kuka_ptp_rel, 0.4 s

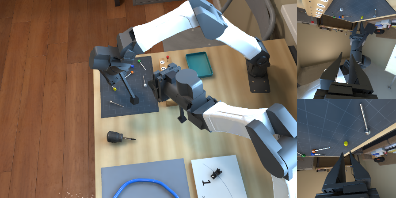R joints 15 45 66 46 122 50, 583 -222 35, 47 -43 -77, 66 75 -1, 18. L joints 50 20 112 -32 90 -5, 426 -130 147, 63 -76 -18, 78 62 9, 25. Camera 364 576 1045, 7 -58 -81, -100 -4 -5

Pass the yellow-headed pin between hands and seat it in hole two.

R: PTP_REL {A1 0.00, A2 0.00, A3 -0.01, A4 -0.60, A5 0.25, A6 0.04}
L: PTP_REL {A1 -1.99, A2 -2.60, A3 2.80, A4 -1.21, A5 -1.26, A6 -2.09}
